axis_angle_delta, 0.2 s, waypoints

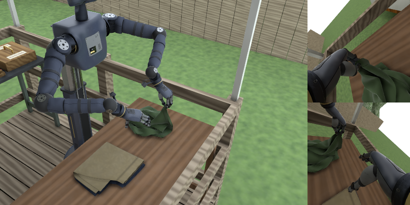R 555 -222 239, 3 23 -97, 76 63 17, 96, tips 15 -12 123, 21 105 124, 3 106 125, -12 107 122, -28 103 103. L 582 41 197, 0 1 -100, -100 8 0, 0, tips 15 -55 118, 21 -61 126, 3 -59 127, -13 -51 121, -28 -53 110. Base. Camera 1187 -1194 1224, -39 71 -59, 87 49 2

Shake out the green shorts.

right position: 0.0 0.0 -0.2; thumb: 0.0 0.0 0.0; index: 0.0 0.0 0.0; middle: 0.0 0.0 0.0; ring: 0.0 0.0 0.0; little: 0.0 0.2 -0.1
left position: 0.3 -0.1 -0.8; rotation: -0.19 -0.92 0.34 0.1; thumb: 0.2 -0.4 -0.2; index: -0.2 1.6 -0.6; middle: 0.1 0.8 -0.4; ring: 0.0 -0.1 0.0; little: 0.0 -0.1 0.0
base: 0.0 0.0 0.0
